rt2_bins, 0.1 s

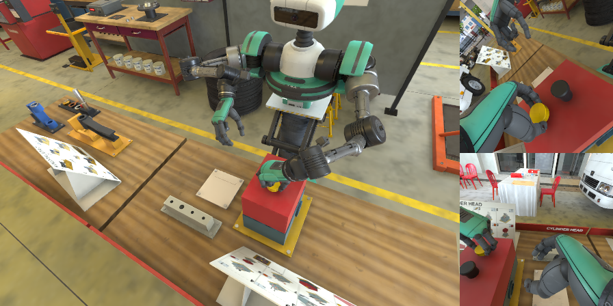R 491 -73 1119, 14 52 -84, 97 -26 0, 46, tips 15 16 124, 24 77 125, 6 77 125, -10 40 66, -21 39 59. L 571 105 1050, 0 0 -100, 16 99 0, 31, tips 16 -25 124, 25 -71 125, 6 -71 125, -10 -43 56, -22 -41 51. Base. Camera 963 234 1647, -55 -40 -73, -49 86 -10

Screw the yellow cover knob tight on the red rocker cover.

0 128 128 128 128 128 128 132 128 128 128 128 128 128 128 128 128 128 128 128 128 128 128 128 128 128 128 128 119 211 128 128 128 128 128 128 128 128 128 128 128 128 128 128 128 128 128 128
